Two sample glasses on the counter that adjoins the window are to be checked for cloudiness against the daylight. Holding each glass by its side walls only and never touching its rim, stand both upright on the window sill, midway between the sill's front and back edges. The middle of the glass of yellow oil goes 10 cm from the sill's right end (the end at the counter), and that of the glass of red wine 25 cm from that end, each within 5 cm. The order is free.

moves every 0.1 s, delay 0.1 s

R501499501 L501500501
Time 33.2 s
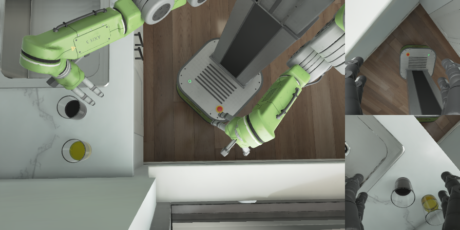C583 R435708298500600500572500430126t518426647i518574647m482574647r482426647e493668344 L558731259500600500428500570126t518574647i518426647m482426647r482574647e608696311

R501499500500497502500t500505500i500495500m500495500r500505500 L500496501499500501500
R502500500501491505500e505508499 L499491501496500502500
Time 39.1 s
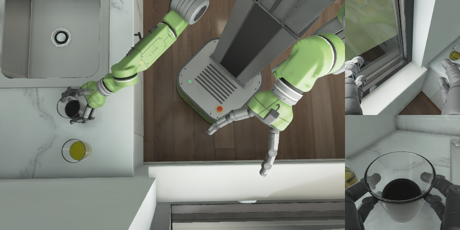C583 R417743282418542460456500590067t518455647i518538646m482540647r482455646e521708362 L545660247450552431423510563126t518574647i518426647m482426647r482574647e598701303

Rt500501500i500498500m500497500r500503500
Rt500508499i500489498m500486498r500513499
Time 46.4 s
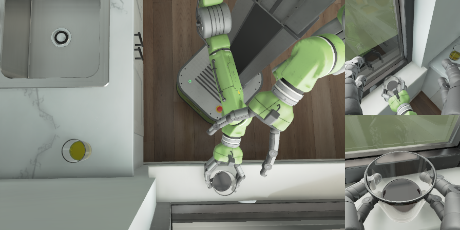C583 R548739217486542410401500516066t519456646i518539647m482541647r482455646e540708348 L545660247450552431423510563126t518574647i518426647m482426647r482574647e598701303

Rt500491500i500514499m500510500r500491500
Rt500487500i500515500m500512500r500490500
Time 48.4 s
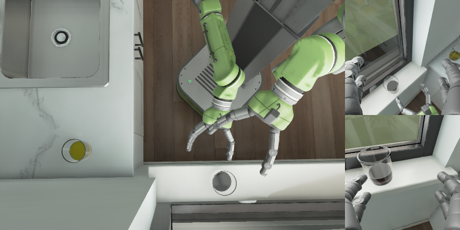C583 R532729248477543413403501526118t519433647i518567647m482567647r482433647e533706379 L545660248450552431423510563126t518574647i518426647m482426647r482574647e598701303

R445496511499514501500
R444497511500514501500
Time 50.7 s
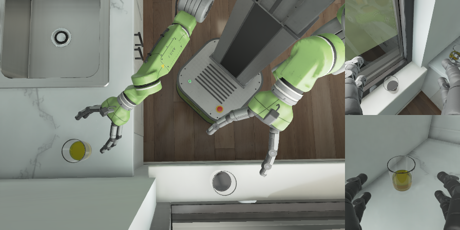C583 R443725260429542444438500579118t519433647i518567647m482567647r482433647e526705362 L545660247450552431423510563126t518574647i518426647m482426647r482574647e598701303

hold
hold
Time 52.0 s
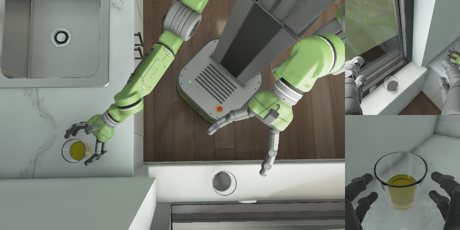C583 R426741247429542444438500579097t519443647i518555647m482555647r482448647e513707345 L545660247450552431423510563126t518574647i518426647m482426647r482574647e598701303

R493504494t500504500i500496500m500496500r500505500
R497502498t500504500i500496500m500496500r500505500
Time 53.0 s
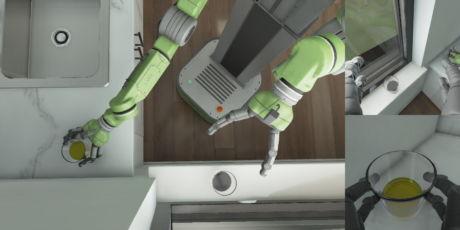C583 R423743245429542444438500578073t519455647i518543647m482543647r482456647e511706343 L545660247450552431423510563126t518574647i518426647m482426647r482574647e598701303

Rt500504500i500495500m500495500
Rt500505500i500495500m500501500
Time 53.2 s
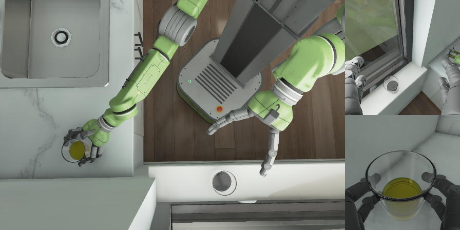C583 R423743245429542444438500578068t519456647i518540647m482541647r482455647e511706343 L545660247450552431423510563126t518574647i518426647m482426647r482574647e598701303

Rt500501500i500499500m500499500r500502500
Rt500508499i500489498m500488498r500512499
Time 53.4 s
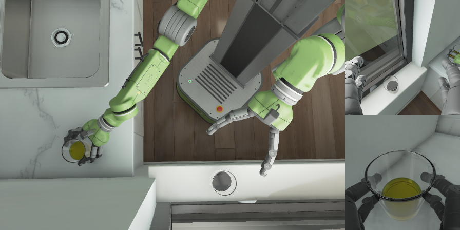C583 R423743245429542444438500578066t519457647i518539647m482541647r482455647e511706343 L545660247450552431423510563126t518574647i518426647m482426647r482574647e598701303

Rt500515498i500479496m500477496r500522497
Rt500519497i500473494m500472494r500527495
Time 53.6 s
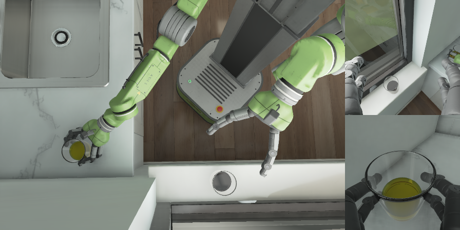C583 R423743245429542444438500578064t519458646i518538647m482540646r482457646e511706343 L545660247450552431423510563126t518574647i518426647m482426647r482574647e598701303

hold
hold
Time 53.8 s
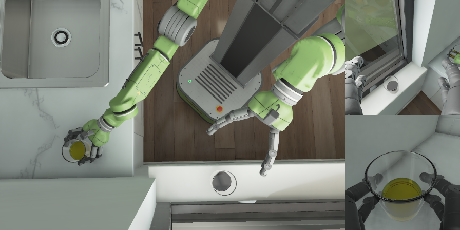C583 R423743245429542444438500578062t519460646i518537646m482539646r482458646e511706343 L545660247450552431423510563126t518574647i518426647m482426647r482574647e598701303

hold
Rr500526496
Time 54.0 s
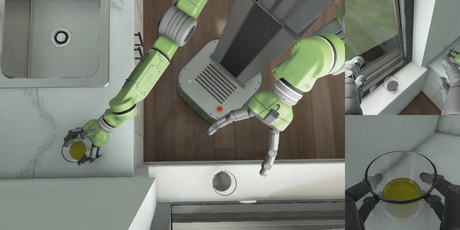C583 R423743245429542444438500578062t519460646i518537646m482539646r482458646e511706343 L545660247450552431423510563126t518574647i518426647m482426647r482574647e598701303

R501498501
R502493501
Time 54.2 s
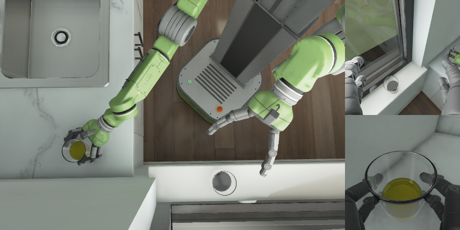C583 R423743245429542444438500578062t519460646i518538646m482539646r482458646e511706343 L545660247450552431423510563126t518574647i518426647m482426647r482574647e598701303

R505486501500499500500
R513477500500498501500
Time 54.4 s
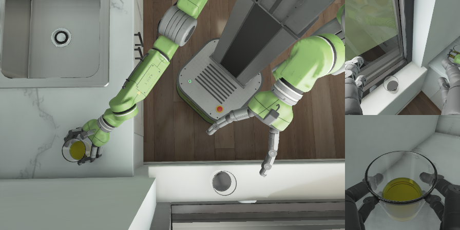C583 R424742245429543444438500578061t519460646i518537646m482540646r482458646e512706344 L545660247450552431423510563126t518574647i518426647m482426647r482574647e598701303

R523472500500497500500
R535472499499495500500
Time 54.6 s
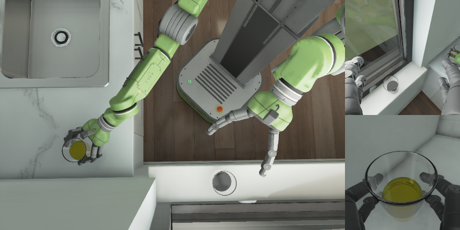C583 R427737245430542443437499577061t519460646i518537646m482540646r482458646e514705346 L545660247450552431423510563126t518574647i518426647m482426647r482574647e598701303

R544475498499494500500
R550481499500493500500
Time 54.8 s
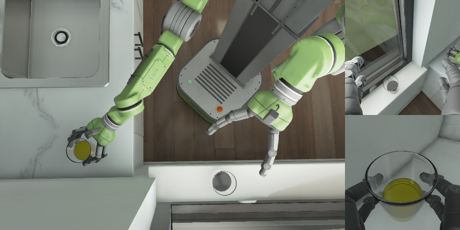C583 R435732244432542440434500575061t519460646i518537646m482540646r482458646e518704349 L545660247450552431423510563126t518574647i518426647m482426647r482574647e598701303

R551484498500493501500
R552488498500493500500
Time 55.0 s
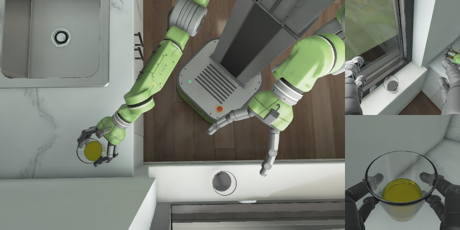C583 R446728244435542437430500571061t519460646i518537646m482540646r482458646e523705353 L545660247450552431423510563126t518574647i518426647m482426647r482574647e598701303

R552490498500492500500e516498518
R553492498500491500500e514497518
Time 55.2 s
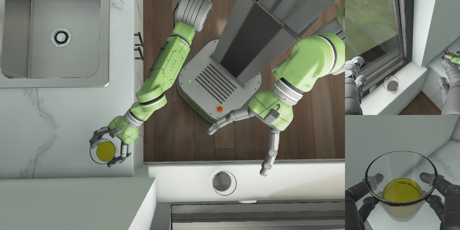C583 R457726243439542433426500568061t519460646i518537646m482540646r482458646e526704357 L545660247450552431423510563126t518574647i518426647m482426647r482574647e598701303

R554494498500491500500e513498517 Le499500500
R554496497500491500500e511500514
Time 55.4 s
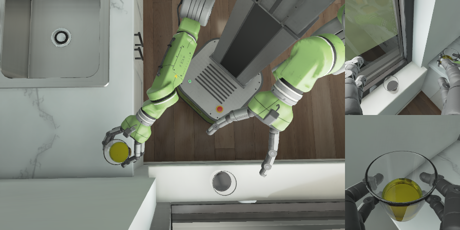C583 R468725243443542430422500563061t519460646i518537646m482540646r482458646e529704361 L545660247450552431423510563126t518574647i518426647m482426647r482574647e598701303

R553497495499490500500
R552499492499490500500
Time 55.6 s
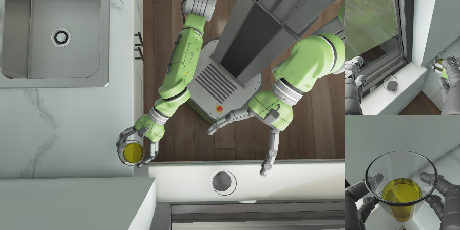C583 R479724242447542426418499558061t519460646i518537646m482540646r482458646e531704363 L545660247450552430423510563126t518574647i518426647m482426647r482574647e598701303

R552501489500490500500
R549503483500490500500
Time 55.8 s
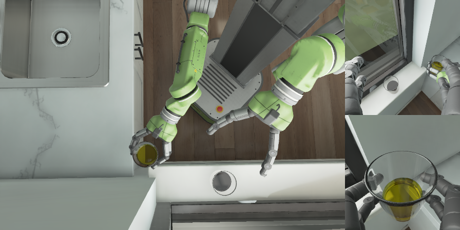C583 R490724240453542422414500552061t519460646i518537646m482540646r482458646e532704364 L545660247450552431423510563126t518574647i518426647m482426647r482574647e598701303

R546505477500490500500
R538509469500491499500
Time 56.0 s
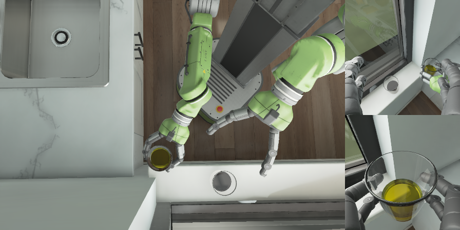C583 R501725235458542419411499546061t519460646i518537646m482540646r482458646e533705362 L545660247450552430423510563126t518574647i518426647m482426647r482574647e598701303

R530512464500493499500
R519515466500495500500
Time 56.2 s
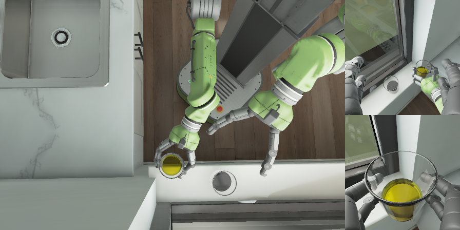C583 R508728228463542417409500541061t519460646i518537646m482540646r482458646e533705355 L545660247450552430423510563126t518574647i518426647m482426647r482574647e598701303

R509516473
R503515483499498500500
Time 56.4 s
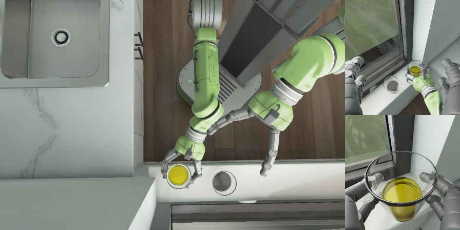C583 R512732221465542416408499538061t519460646i518537646m482540646r482458646e533705349 L545660247450552431423510563126t518574647i518426647m482426647r482574647e598701303

R500511491
R499506497
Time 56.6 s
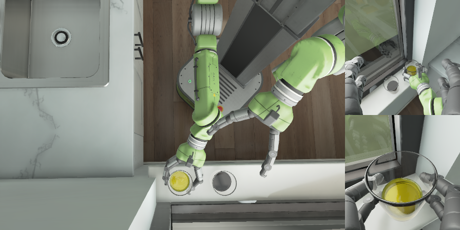C583 R512735217466542416407500537061t519460646i518537646m482540646r482458646e533706347 L545660247450552431423510563126t518574647i518426647m482426647r482574647e598701303

hold
R500499502
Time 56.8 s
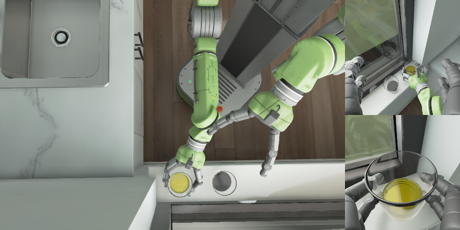C583 R512736216466542416407500537061t519460646i518537646m482540646r482458646e533706347 L545660247450552431423510563126t518574647i518426647m482426647r482574647e598701303

hold
hold
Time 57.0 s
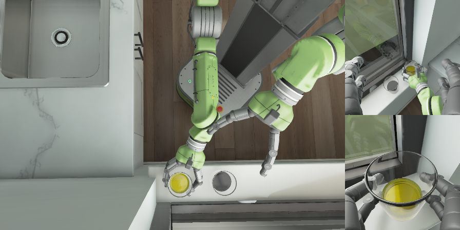C583 R512736217466542415407500537061t519460646i518537646m482540646r482458646e533706347 L545660247450552431423510563126t518574647i518426647m482426647r482574647e598701303

hold
hold
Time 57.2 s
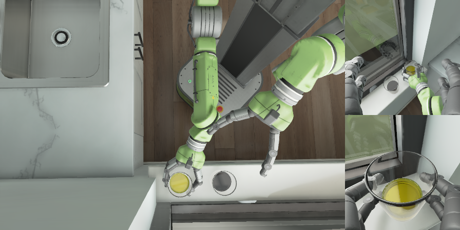C583 R512736217467542415407500537061t519460646i518537646m482540646r482458646e533706347 L545660247450552431423510563126t518574647i518426647m482426647r482574647e598701303

R499498502
hold
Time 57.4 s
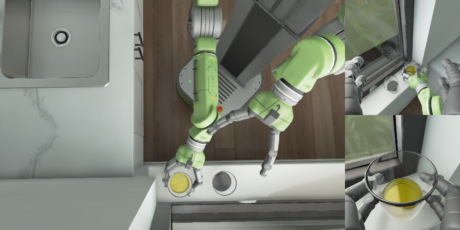C583 R512736217467542416407500537061t519460646i518537646m482540646r482458646e533706347 L545660247450552431423510563126t518574647i518426647m482426647r482574647e598701303

hold
hold
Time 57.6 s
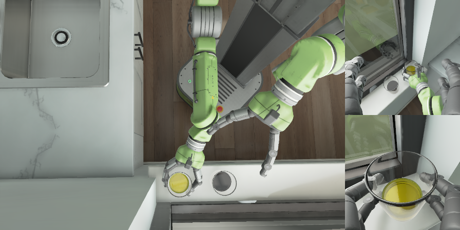C583 R512736217467542415407500537061t519460646i518537646m482540646r482458646e533706347 L545660247450552431423510563126t518574647i518426647m482426647r482574647e598701303

R501500502501500499500
R501502502
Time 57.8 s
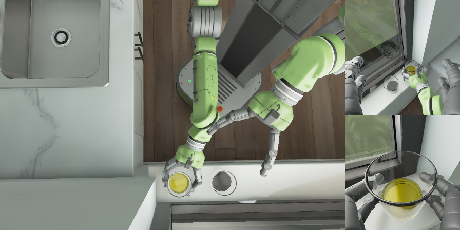C583 R512736217467542416407500537061t519460646i518537646m482540646r482458646e533706347 L545660247450552431423510563126t518574647i518426647m482426647r482574647e598701303

R501504502
R501504501
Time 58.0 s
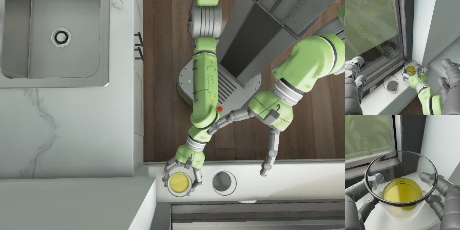C583 R512737217467543416407500537061t519460646i518537646m482540646r482458646e533706347 L545660247450552431423510563126t518574647i518426647m482426647r482574647e598701303

R501504501
R500504501
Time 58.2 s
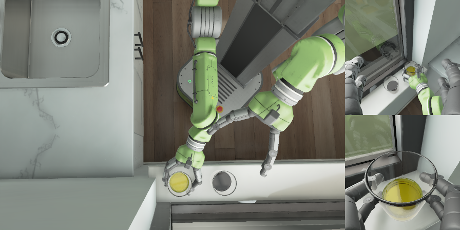C583 R512738217467543416407500537061t519460646i518537646m482540646r482458646e533707347 L545660247450552431423510563126t518574647i518426647m482426647r482574647e598701303

R500504502
R500505502
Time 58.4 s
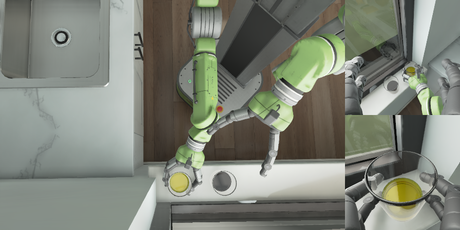C583 R512739216467543416407500537061t519460646i518537646m482540646r482458646e533707346 L545660247450552431423510563126t518574647i518426647m482426647r482574647e598701303

R500507502
R500498502
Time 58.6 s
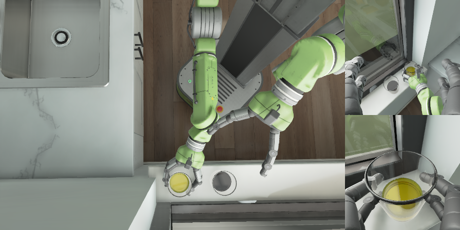C583 R512739216467542416407500537061t519460646i518537646m482540646r482458646e533707346 L546660247450552431423510563126t518574647i518426647m482426647r482574647e598701303

hold
hold
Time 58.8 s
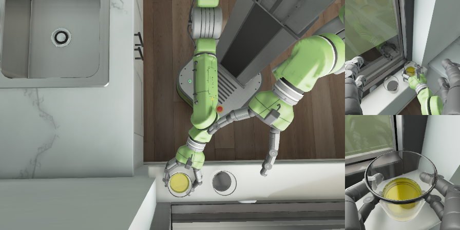C583 R512739217467543416407500537061t519460646i518537646m482540646r482458646e533707346 L545660247450552431423510563126t518574647i518426647m482426647r482574647e598701303

hold
R500499502
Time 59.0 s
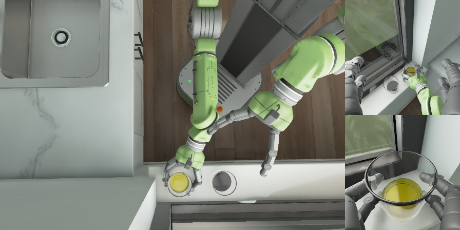C583 R512739216467543416407500537061t519460646i518537646m482540646r482458646e533707346 L545660247450552431423510563126t518574647i518426647m482426647r482574647e598701303

hold
Rt500511499i500482497m500480497r500518498
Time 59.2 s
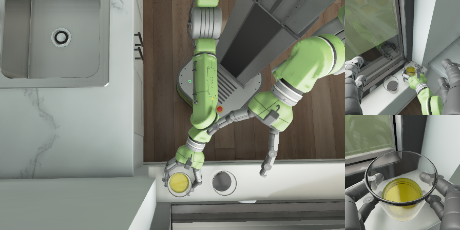C583 R512739217467543416407500537061t519460646i518537646m482540646r482458646e533707346 L545660247450552431423510563126t518574647i518426647m482426647r482574647e598701303

R500500502t500503500i500495500m500494500r500505500
Rt500499500i500501500m500501500r500499500
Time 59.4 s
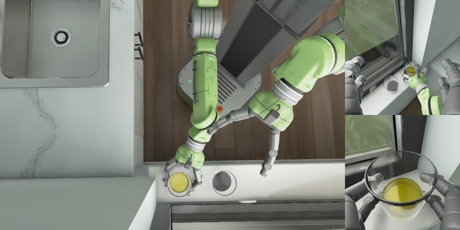C583 R512739217467543416407500537062t519460646i518538646m482540646r482458646e533707346 L545660247450552431423510563126t518574647i518426647m482426647r482574647e598701303

Rt500499500i500501500m500501500r500499500
Rt500499500i500501500m500502500r500499500
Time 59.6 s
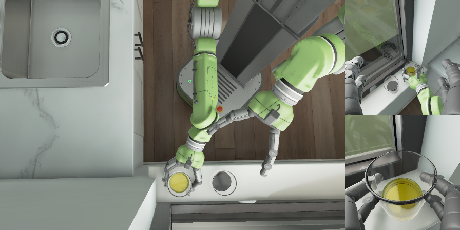C583 R512739217467543416407500537065t519458646i518539647m482541647r482456646e533707346 L545660247450552431423510563126t518574647i518426647m482426647r482574647e598701303

Rt500498500i500502500m500502500r500498500
Rt500495500i500508500m500506500r500494500
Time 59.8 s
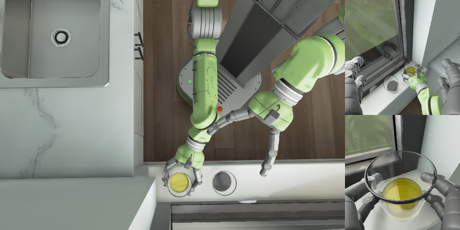C583 R512739217467543416407500537067t519457646i518540647m482542647r482456646e533707346 L545660247450552431423510563126t518574647i518426647m482426647r482574647e598701303

Rt500488500i500515499m500511500r500489500
Rt500488500i500515500m500512500r500489500
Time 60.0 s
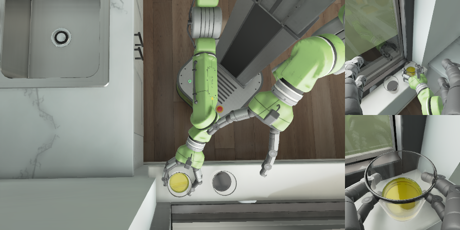C583 R512739217467543416407500537074t519454646i518544647m482545647r482453646e533707346 L545660247450552431423510563126t518574647i518426647m482426647r482574647e598701303

Rt500492500i500509500r500493500
hold
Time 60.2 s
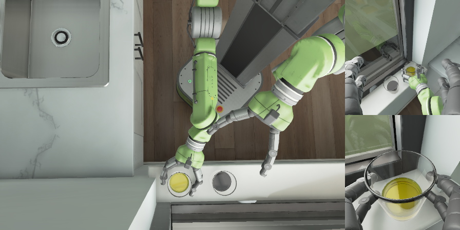C583 R512739217467543416407500537093t519445646i518554647m482553647r482445646e533707346 L545660247450552431423510563126t518574647i518426647m482426647r482574647e598701303

hold
hold
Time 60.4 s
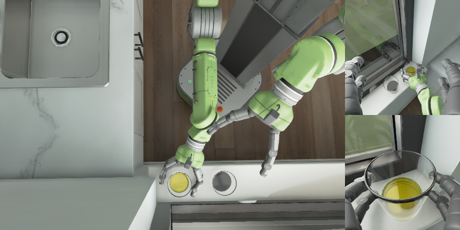C583 R512739217467543416407500537096t519444646i518555647m482555647r482444646e533707346 L545660247450552431423510563126t518574647i518426647m482426647r482574647e598701303

hold
R501498502
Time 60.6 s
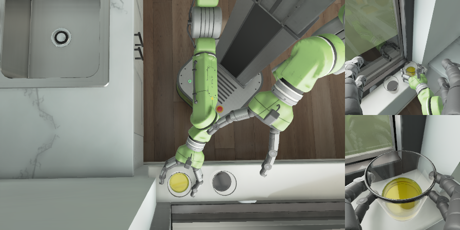C583 R512739217467543416407500537096t519444646i518555647m482555647r482444646e533707346 L545660247450552431423510563126t518574647i518426647m482426647r482574647e598701303

R503496507
R505493513
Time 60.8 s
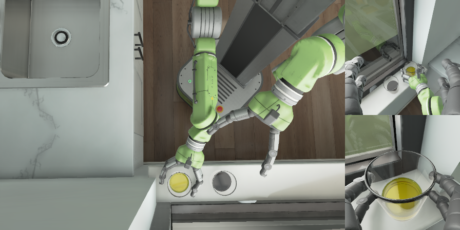C583 R512739217467543416407500537096t519444646i518555647m482555647r482444646e533707347 L545660247450552431423510563126t518574647i518426647m482426647r482574647e598701303

R508489521
R511485528
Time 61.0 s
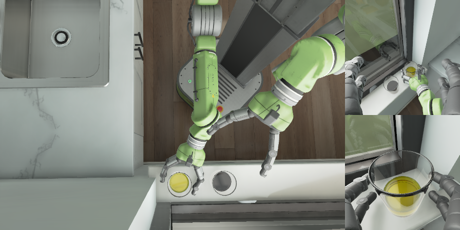C583 R513737220467543416407500537096t519444646i518555647m482555647r482444646e534707352 L545660247450552431423510563126t518574647i518426647m482426647r482574647e598701303

R514482535
R515480539
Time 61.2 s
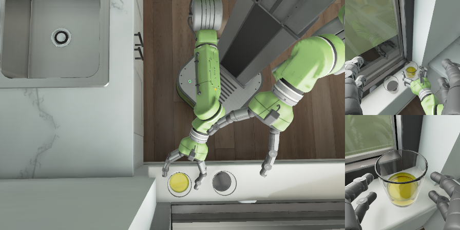C583 R516734227467543416407500537096t519444646i518555647m482555647r482444646e534707359 L545660247450552431423510563126t518574647i518426647m482426647r482574647e598701303

R514482536
R511484530
